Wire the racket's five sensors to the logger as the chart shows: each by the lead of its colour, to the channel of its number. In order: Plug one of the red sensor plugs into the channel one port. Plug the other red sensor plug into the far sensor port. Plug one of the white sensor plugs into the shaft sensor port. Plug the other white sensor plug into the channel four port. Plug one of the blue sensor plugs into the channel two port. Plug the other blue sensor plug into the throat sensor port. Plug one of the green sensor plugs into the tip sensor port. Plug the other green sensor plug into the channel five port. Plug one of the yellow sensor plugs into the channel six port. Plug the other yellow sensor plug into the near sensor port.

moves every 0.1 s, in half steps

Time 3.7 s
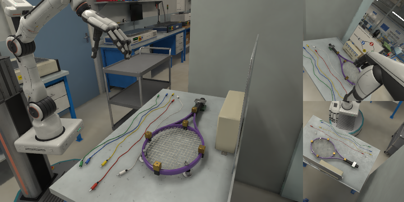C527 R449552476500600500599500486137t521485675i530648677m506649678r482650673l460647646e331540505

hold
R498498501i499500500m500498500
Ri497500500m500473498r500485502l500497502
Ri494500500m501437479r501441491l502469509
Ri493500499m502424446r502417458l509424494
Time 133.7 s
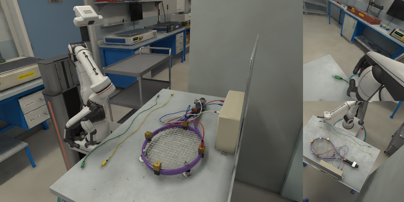C527 R413645428507597476400507501009t525545655i525589657m509562605r486557594l469555585e390558534

R496524488486482515500
R499524488488486511500
R500520490492492506500
R501512492
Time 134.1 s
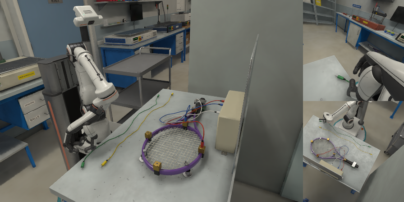C527 R413649425503595470400500492009t525545655i525589657m509562605r486557594l469555585e388559534

hold
hold
hold
R501500494
R502502489500498500500
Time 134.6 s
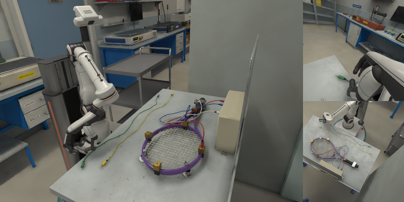C527 R413650425503595470400501492009t525545655i525589657m509562605r486557594l469555585e389558534

R505504479
R508506473500496500500
R509510467
R509514467498496501500
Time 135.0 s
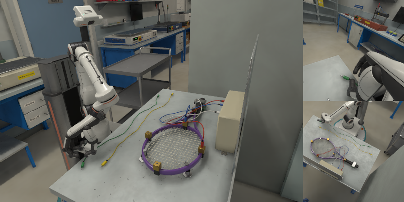C527 R414651420504595470401501490009t525545655i525589657m509562605r486557594l469555585e392557529

R507520475
R505524487
R501522494
R502518499t500503500i500497500
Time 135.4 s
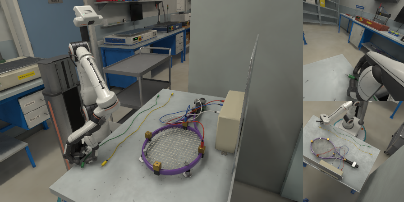C527 R415656415503595470401500488009t525545655i525589657m509562605r486557594l469555585e396555524

R500512500t500505500i501495500
R500506500i501495500
R498504501t500503500i501495500
Rt499502500i500495500
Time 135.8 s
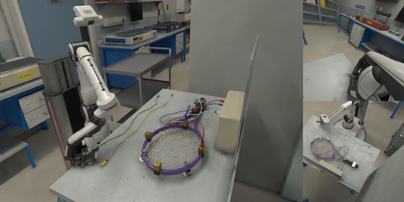C527 R416658415504595469401500488002t525550654i526583657m509562605r486557594l469555585e396555524

Rt499502500i500495500
Rt499503500i500495500
Rt499500500i500499500
R500504500t500504498i501495497m500500497r500501497l501501497
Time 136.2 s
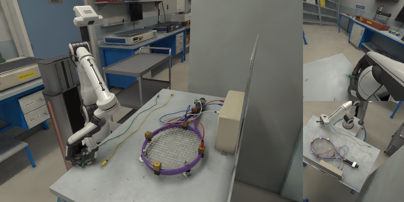C527 R415658415504595469401500488000t525551654i526579657m509562605r486557594l469555585e396555524

Rt501509496i502491495m500499495r500500496l501501496
Rt501510495i502490494r500500496
Rt501511496i502490495m500500495r500500496l501501496
Rm500500495r500500496
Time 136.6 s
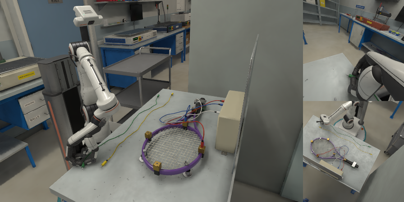C527 R416658415504595469401500488000t525552653i527578655m509561600r486557589l470557580e396555524

Rm500500496r500500496l501501497
Rm500500496r500501496l500501497
Rm500500496r500501496l500501497
R500494500m500500496r500501496l500501497
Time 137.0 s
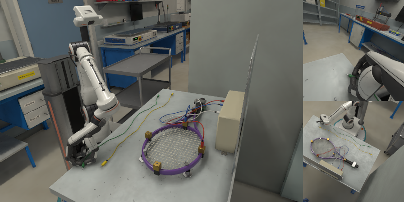C527 R416658415504595469401500488000t525553654i527578656m509561594r486558584l470558576e396555524

R500482500502500499500m500501497r499501496l500501497
R504466502504504495500t501508496i501492496m500501497
R510456503506510491500t501505498i501495498m500502498r499502498l500501498
R521456505510518486500t501504498m500502498
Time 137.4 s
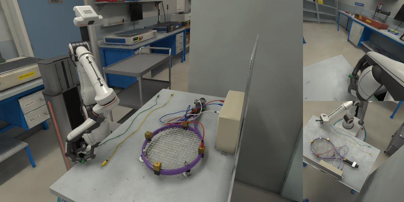C527 R417651416506596471400504492000t525553654i527578656m509563590r486559580l469559573e395556525

R532464507512522482500t501505497i501494497r500502499
R540470508514524478500t501507497i501493496r500502499
R543474509516526477500t501508496i501492495
R546478509516526477500t501510496i501491495
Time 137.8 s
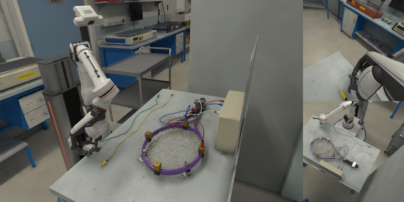C527 R424645418515596478402517509000t525552654i527578656m509564589r486561579l469560572e398555521

R546478509514526475500t501511495i501490495
R546478509514526475500
R547480508516526477500t502511495i502489495
R546482507517524476500
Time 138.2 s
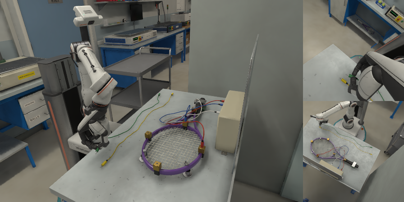C527 R436640420529594484411532533000t525553654i526578656m509564589r486561579l469560572e402554515

R546482507516524474500
R547480504514526475500
R547480501516526477500
R548482498514524475500
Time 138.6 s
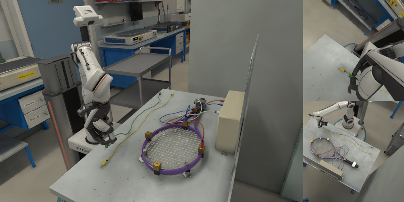C527 R446636421540591487424541551000t525553654i526578656m509564589r486561579l469560572e404554510

R547482497514524475500
R544480493516526474500
R545480488516526474500
R545482483514524475500
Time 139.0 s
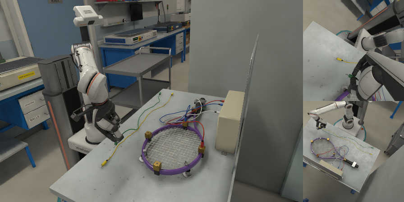C527 R458631420555583488447546571000t525553654i526578656m509564589r486561579l469560572e407554504

R544482479514524475500
R539482475514524475500
R537482472514524475500
R535482470513524474500
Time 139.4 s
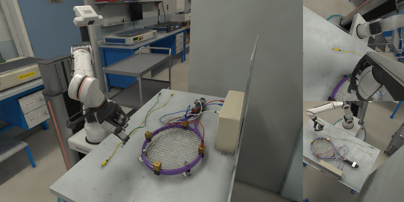C527 R468626414566574486469544584000t525553654i526578656m509564589r486561579l469560572e408555497

R536484468515526472500
R533484467513526474500
R533484467513524474500
R534482469513524474500
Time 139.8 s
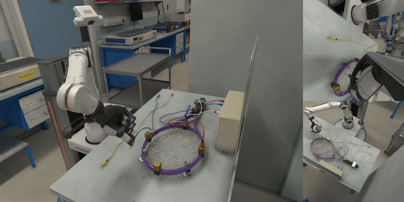C527 R476622407576562481493537593000t525553654i526578656m509564589r486561579l469560572e409557490

R536482468513524474500
R537484469513524474500
R539484472513524474500
R543484477515526472500
